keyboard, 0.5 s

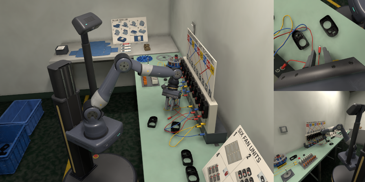R 147 876 1301, -22 92 -33, -83 0 55, 26. Base. Camera 956, -3 49 87, 100 6 0

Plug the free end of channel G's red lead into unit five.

> a4 f16 w1 k2 e3 j2
